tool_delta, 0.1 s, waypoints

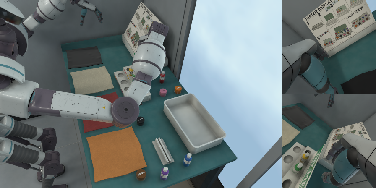R 59 725 1065, 7 99 8, -36 -5 93, 40, tips 21 28 153, 30 88 155, 6 88 154. L -337 729 1467, 0 100 0, -93 0 -38, 119, tips 21 13 152, 30 -130 154, 6 -130 154. Base. Camera 968, 3 70 71, 100 -4 0

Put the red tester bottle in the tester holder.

R430491508496501501501t500500500i500500500m500500500 L500500500500500500500 B500500500
